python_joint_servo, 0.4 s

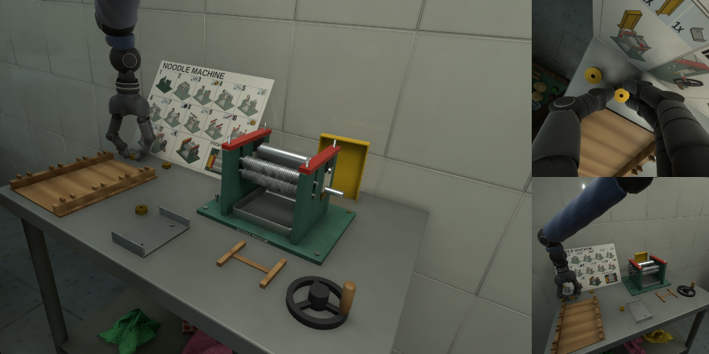R joints 76 7 -114 40 -62 10 -142, 961 -95 821, 0 0 -100, 1 -100 0, 13, tips 0 -20 176, 15 12 177, -15 19 177. Torso joints 921. Camera 60 -482 1193, 91 -1 -42, 3 -100 8
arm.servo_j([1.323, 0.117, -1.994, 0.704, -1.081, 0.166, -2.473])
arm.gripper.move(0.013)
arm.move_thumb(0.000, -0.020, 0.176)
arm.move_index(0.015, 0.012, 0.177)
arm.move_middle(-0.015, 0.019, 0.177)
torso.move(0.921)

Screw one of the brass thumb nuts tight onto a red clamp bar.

arm.servo_j([1.402, 0.184, -1.958, 0.863, -1.138, 0.136, -2.415])
arm.gripper.move(0.000)
arm.move_thumb(0.000, -0.013, 0.173)
arm.move_index(0.015, 0.006, 0.175)
arm.move_middle(-0.015, 0.012, 0.175)
